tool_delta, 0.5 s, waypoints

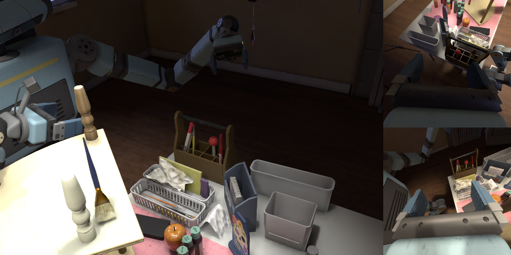R -330 423 711, 59 32 74, 76 8 -64, 94. L 94 483 1091, -5 50 -86, -97 19 17, 94. Camera 807, -4 55 83, 100 7 0

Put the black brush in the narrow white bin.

L588533658490484462500
